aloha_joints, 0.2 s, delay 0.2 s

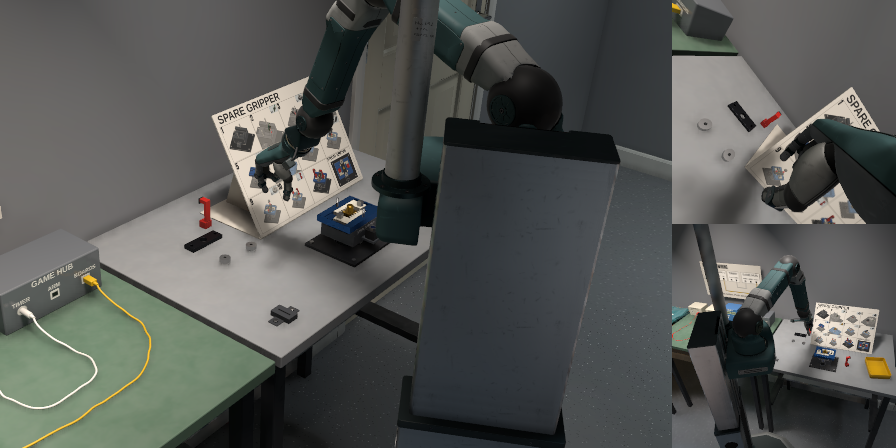R joints -50 63 96 -16 -16, 436 462 140, 14 -9 -99, 45 89 -1, 27, tips 15 18 125, 15 76 126, 6 43 74. Torso joints 909. Base. Camera -1239 134 1017, 87 10 -49, 14 -99 6
[-0.879, 1.096, 1.670, -0.276, -0.281, 0.28, 0.015, 0.018, 0.125, 0.015, 0.076, 0.126, 0.006, 0.043, 0.074, 0.909, 0.000, 0.000, 0.000]

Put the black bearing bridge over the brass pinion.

[-0.975, 1.302, 1.320, -0.133, -0.134, 0.29, 0.015, 0.017, 0.125, 0.015, 0.077, 0.126, 0.006, 0.043, 0.074, 0.909, 0.000, 0.000, 0.000]
